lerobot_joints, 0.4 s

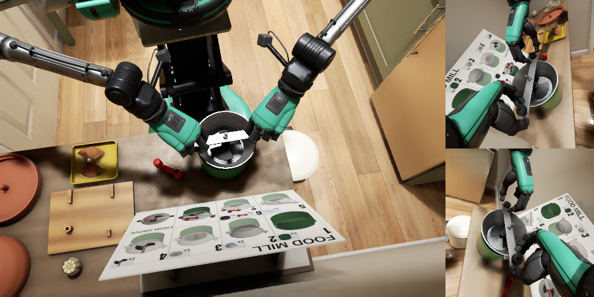R joints 134 50 -120 122 95 -42 20, 453 -64 139, 0 -1 -100, 64 77 -1, 32, tips 15 23 124, 24 70 126, 6 71 125, -10 41 65, -22 40 59. L joints 130 59 -118 120 103 -46 0, 461 114 139, -1 2 -100, -56 83 2, 32, tips 15 -23 125, 24 -70 125, 7 -70 125, -10 -40 66, -21 -39 59. Torso joints 218. Base. Camera 736 -51 800, -35 9 -93, 24 97 0
{"right_j1.pos": 133.9, "right_j2.pos": 50.2, "right_j3.pos": -120.5, "right_j4.pos": 122.2, "right_j5.pos": 95.0, "right_j6.pos": -41.8, "right_j7.pos": 20.3, "right_grip.pos": 34, "right_thumb_x.pos": 15.1, "right_thumb_y.pos": 23.0, "right_thumb_z.pos": 124.1, "right_index_x.pos": 24.1, "right_index_y.pos": 70.2, "right_index_z.pos": 125.8, "right_middle_x.pos": 6.1, "right_middle_y.pos": 70.6, "right_middle_z.pos": 124.9, "right_ring_x.pos": -9.7, "right_ring_y.pos": 40.6, "right_ring_z.pos": 65.2, "right_little_x.pos": -21.9, "right_little_y.pos": 40.0, "right_little_z.pos": 58.6, "left_j1.pos": 130.4, "left_j2.pos": 59.2, "left_j3.pos": -117.8, "left_j4.pos": 119.7, "left_j5.pos": 103.2, "left_j6.pos": -46.4, "left_j7.pos": 0.2, "left_grip.pos": 34, "left_thumb_x.pos": 14.6, "left_thumb_y.pos": -22.7, "left_thumb_z.pos": 124.7, "left_index_x.pos": 24.2, "left_index_y.pos": -69.9, "left_index_z.pos": 125.5, "left_middle_x.pos": 6.6, "left_middle_y.pos": -70.4, "left_middle_z.pos": 125.3, "left_ring_x.pos": -9.6, "left_ring_y.pos": -39.9, "left_ring_z.pos": 66.0, "left_little_x.pos": -21.3, "left_little_y.pos": -38.9, "left_little_z.pos": 59.3, "t1.pos": 218.2, "forward.pos": 0.0, "left.pos": 0.0, "turn_left.pos": 0.0}

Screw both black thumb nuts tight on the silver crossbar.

{"right_j1.pos": 118.9, "right_j2.pos": 48.3, "right_j3.pos": -107.2, "right_j4.pos": 106.4, "right_j5.pos": 126.3, "right_j6.pos": -55.5, "right_j7.pos": -43.1, "right_grip.pos": 34, "right_thumb_x.pos": 15.2, "right_thumb_y.pos": 22.8, "right_thumb_z.pos": 124.1, "right_index_x.pos": 24.0, "right_index_y.pos": 70.3, "right_index_z.pos": 125.8, "right_middle_x.pos": 6.1, "right_middle_y.pos": 70.5, "right_middle_z.pos": 124.9, "right_ring_x.pos": -9.7, "right_ring_y.pos": 39.8, "right_ring_z.pos": 65.8, "right_little_x.pos": -20.9, "right_little_y.pos": 39.0, "right_little_z.pos": 59.6, "left_j1.pos": 138.5, "left_j2.pos": 53.1, "left_j3.pos": -123.3, "left_j4.pos": 129.3, "left_j5.pos": 73.5, "left_j6.pos": -56.5, "left_j7.pos": 65.1, "left_grip.pos": 34, "left_thumb_x.pos": 14.5, "left_thumb_y.pos": -22.9, "left_thumb_z.pos": 124.7, "left_index_x.pos": 24.2, "left_index_y.pos": -69.9, "left_index_z.pos": 125.5, "left_middle_x.pos": 6.7, "left_middle_y.pos": -70.5, "left_middle_z.pos": 125.3, "left_ring_x.pos": -9.6, "left_ring_y.pos": -39.9, "left_ring_z.pos": 66.1, "left_little_x.pos": -21.2, "left_little_y.pos": -38.9, "left_little_z.pos": 59.5, "t1.pos": 218.1, "forward.pos": -0.1, "left.pos": 0.0, "turn_left.pos": 0.0}
